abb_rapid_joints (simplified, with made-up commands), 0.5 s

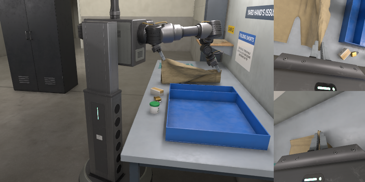R joints 98 54 -118 85 -64 -30 15, 610 -579 937, 38 -48 -80, -92 -31 -25, 6. L joints 89 -8 -81 97 -70 -12 -58, 419 -193 1024, 8 -51 -86, -94 -31 10, 9. Torso joints 751. Base. Camera -1158 -791 1359, 83 44 -34, 47 -88 0
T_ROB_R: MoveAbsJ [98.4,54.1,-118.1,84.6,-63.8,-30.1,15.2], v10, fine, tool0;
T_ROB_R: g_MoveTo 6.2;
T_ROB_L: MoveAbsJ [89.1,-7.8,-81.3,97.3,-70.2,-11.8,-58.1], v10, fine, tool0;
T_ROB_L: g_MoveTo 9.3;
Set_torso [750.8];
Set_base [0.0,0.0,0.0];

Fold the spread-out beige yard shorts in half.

T_ROB_R: MoveAbsJ [98.3,50.0,-116.5,78.4,-63.3,-28.1,13.8], v80, fine, tool0;
T_ROB_R: g_MoveTo 4.0;
T_ROB_L: MoveAbsJ [92.1,-3.9,-79.5,86.5,-69.8,-2.2,-68.8], v150, fine, tool0;
T_ROB_L: g_MoveTo 5.2;
